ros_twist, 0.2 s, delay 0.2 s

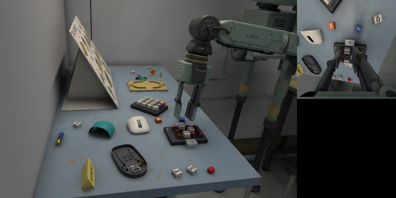R 628 427 69, 14 15 -98, -98 -10 -16, 30. Base. Camera 843 1054 396, -15 -90 -41, -99 13 7

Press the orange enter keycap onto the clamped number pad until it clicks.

twist: {linear: {x: 0.099, y: -0.090, z: -0.076}, angular: {x: -0.38, y: 0.38, z: 0.13}}
gripper: {position: 0.030}
cmd_vel: {linear: {x: 0.000, y: 0.000}, angular: {z: 0.00}}
